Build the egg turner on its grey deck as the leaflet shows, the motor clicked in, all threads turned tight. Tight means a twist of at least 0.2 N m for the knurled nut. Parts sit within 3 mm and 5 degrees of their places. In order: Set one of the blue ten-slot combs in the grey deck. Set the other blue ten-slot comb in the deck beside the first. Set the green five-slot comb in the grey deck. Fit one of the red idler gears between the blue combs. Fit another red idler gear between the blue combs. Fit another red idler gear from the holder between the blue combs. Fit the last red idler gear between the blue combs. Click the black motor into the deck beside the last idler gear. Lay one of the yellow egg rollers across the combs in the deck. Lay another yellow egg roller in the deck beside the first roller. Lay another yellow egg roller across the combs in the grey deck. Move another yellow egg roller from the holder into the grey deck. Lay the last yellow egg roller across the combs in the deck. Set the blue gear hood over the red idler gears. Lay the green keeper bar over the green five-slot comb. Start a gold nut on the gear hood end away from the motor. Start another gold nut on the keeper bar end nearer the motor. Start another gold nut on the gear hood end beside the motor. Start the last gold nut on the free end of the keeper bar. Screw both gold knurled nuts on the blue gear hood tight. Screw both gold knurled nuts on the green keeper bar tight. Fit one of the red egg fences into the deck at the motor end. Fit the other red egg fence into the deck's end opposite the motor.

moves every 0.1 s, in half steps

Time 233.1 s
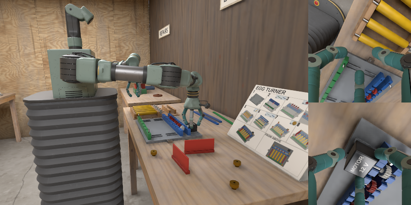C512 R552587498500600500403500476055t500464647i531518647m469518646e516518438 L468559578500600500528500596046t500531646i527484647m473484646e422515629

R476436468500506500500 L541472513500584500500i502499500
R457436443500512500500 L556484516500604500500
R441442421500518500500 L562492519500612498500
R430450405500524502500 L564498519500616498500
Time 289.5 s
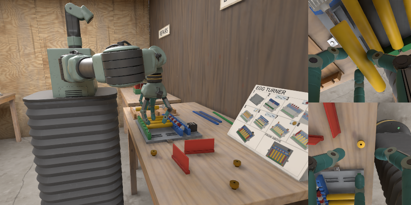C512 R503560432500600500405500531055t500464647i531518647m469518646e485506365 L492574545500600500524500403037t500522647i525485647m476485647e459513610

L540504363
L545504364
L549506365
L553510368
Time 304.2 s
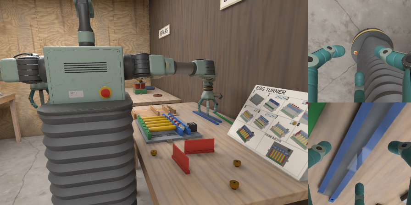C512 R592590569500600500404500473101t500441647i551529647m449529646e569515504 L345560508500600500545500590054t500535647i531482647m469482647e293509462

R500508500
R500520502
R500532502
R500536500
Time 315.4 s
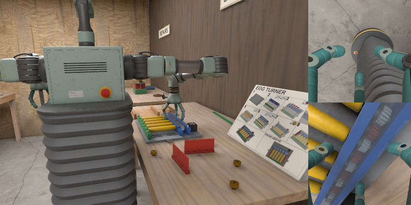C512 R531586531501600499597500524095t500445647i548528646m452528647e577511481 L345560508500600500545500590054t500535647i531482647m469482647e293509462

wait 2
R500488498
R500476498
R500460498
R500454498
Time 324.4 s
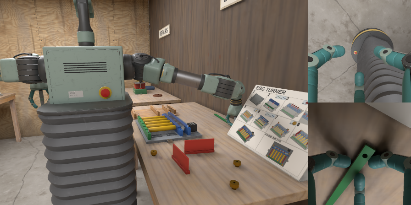C512 R620601516510599508401511489030t500475633i521513633m483510629e576532454 L345560508500600500545500590054t500535647i531482647m469482647e293509462

Rt500499500i503501501m489506506
Ri501499500m490506506
Rm495503504
Rm502499500
Rm503498499
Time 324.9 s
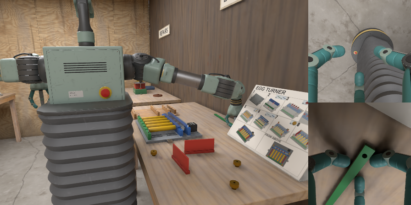C512 R620602516510599508401511489037t500475633i522513632m475514634e576532454 L345560508500600500545500590054t500535647i531482647m469482647e293509462

Rm504498499
Ri499500501m503499499
hold
R500500502t500499500i500500501m500500499
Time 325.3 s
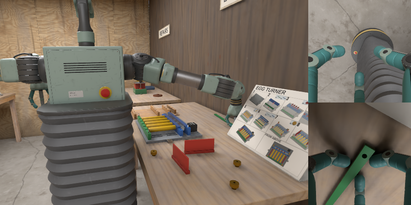C512 R620602516510599508401511489034t500475633i522512632m478513633e576532454 L345560508500600500545500590054t500535647i531482647m469482647e293509462

R500488502i501501502
R500472502
R496456511m499500500
R488448524500498502500i500500499
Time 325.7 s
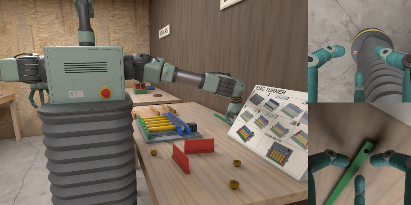C512 R620597517510599508401511489036t500474633i523513634m478513632e576531454 L345559508500600500545500590054t500535647i531482647m469482647e293509462

R477454553497500505500e508476543
R470468572495500505500
R471480554493502507500
R479484520493502507500
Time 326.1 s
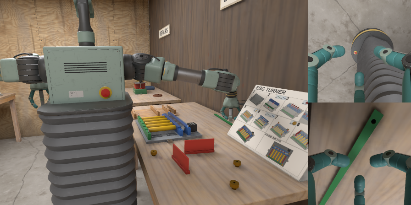C512 R616592527507600505401507489036t500474633i522513632m478513632e577527462 L345560509500600500545500590054t500535647i531482647m469482647e293509462

R487488494
hold
hold
hold
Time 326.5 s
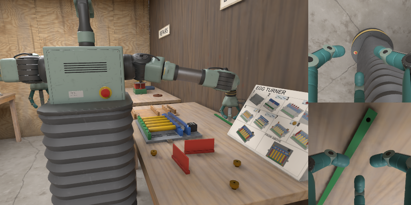C512 R614591525505600504401506490036t500474633i522513632m478513632e578526462 L345559508500600500545500590054t500535647i531482647m469482647e293509462

hold
B504500501
B514500503
B528499505
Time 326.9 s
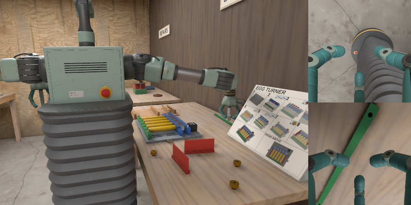C512 R614591527505600505401505489036t500474633i522513632m478513632e577526465 L345559509500600500544500590054t500535647i531482647m469482647e293509464

B540499507
B546499508
B544499508
R500498498 B536499506
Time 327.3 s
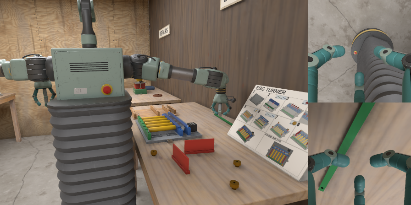C512 R607591553505600504401506487036t500474633i522513632m478513632e573526485 L339560528500600499542501591054t500535647i531482647m469482647e289509478

B522500504
hold
hold
hold
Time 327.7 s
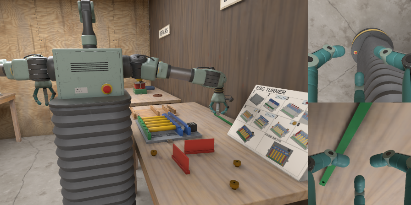C512 R607591555505600504401506487036t500474633i522513632m478513632e572526491 L338559529500600500542500591054t500535647i531482647m469482647e287509482

hold
hold
hold
hold
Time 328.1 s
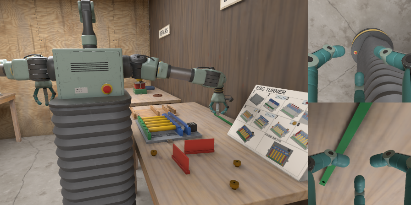C512 R606591556505600504401506487036t500474633i522513632m478513632e572525491 L338560530500600500542500591054t500535647i531482647m469482647e287509482

hold
hold
hold
hold
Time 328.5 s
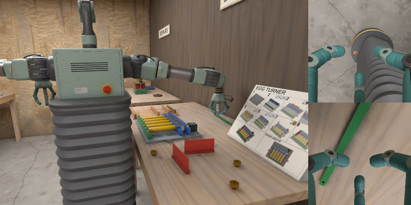C512 R607591556505600504401506487036t500474633i522513632m478513632e572525491 L338560530500600500542500591054t500535647i531482647m469482647e287509482

R508494474498500502500
R515492450496502503500
R532490431495504505500
R544492431495504507500
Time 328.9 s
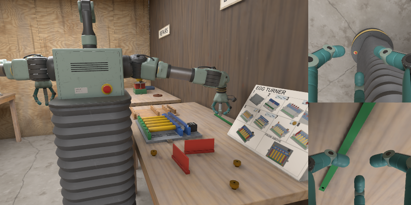C512 R609590549503600502401504488036t500474633i522513632m478513632e572525488 L338560530500600500542500591054t500535647i531482647m469482647e287509482

R550504448495504507500
R543518470
R526520489496502503500
hold
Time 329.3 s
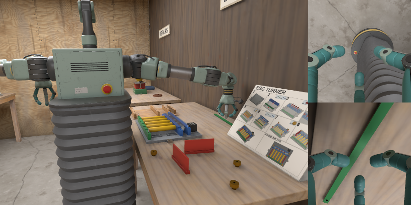C512 R616593543500600500401500489036t500474633i522513632m478513632e572524489 L338560530500600500542500591054t500535647i531482647m469482647e287509482

hold
hold
hold
R502510500500498500500e497514505
R504524499e495518507
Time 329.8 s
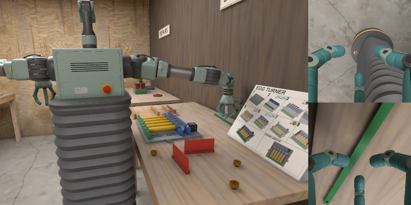C512 R616593544500600500401500489036t500474633i522513632m478513632e572524490 L338560530500600500542500591054t500535647i531482647m469482647e287509482

R504538499502498500500
R502542500
R500536498
R500528498
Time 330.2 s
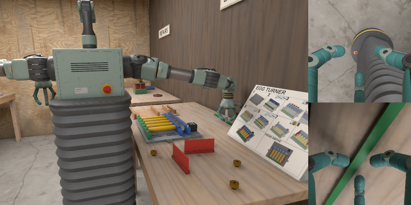C512 R617600544500600500401500488036t500474633i522513632m478513632e571528492 L338560530500600500542500591054t500535647i531482647m469482647e287509482

hold
R500506498500500500500
hold
hold
R500500498
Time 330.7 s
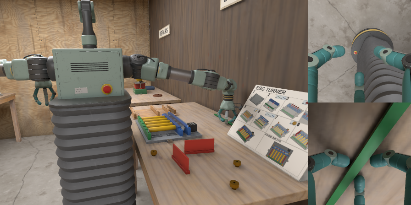C512 R616602544500600500401500488036t500474633i522513632m478513632e571528492 L338560530500600500542500591054t500535647i531482647m469482647e287509482

hold
hold
R500500498
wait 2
Rt500504500i497498500m503498500
Rt500512500i490494500m510494500
hold
